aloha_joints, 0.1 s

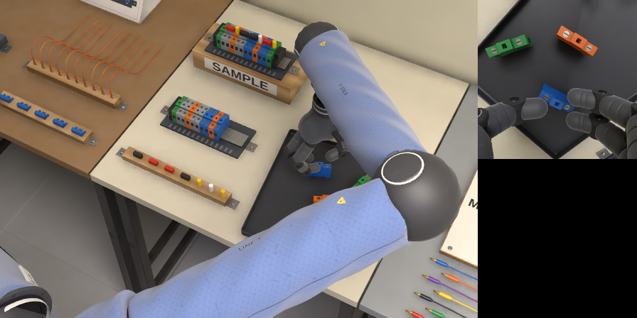R joints 113 27 -117 98 -71 18 3, 795 -121 885, -1 0 -100, -92 39 1, 21, tips 0 -23 158, 15 20 160, -15 22 161. Torso joints 573. Base. Camera 27 -706 2181, 40 44 -80, 72 -69 -2
[1.971, 0.463, -2.044, 1.713, -1.247, 0.315, 0.044, 0.14, 0.000, -0.023, 0.158, 0.015, 0.020, 0.160, -0.015, 0.022, 0.161, 0.573, 0.000, 0.000, 0.000]

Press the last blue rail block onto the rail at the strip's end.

[1.962, 0.462, -2.045, 1.710, -1.243, 0.309, 0.051, 0.14, 0.000, -0.023, 0.158, 0.015, 0.021, 0.160, -0.015, 0.022, 0.161, 0.573, 0.000, 0.000, 0.000]
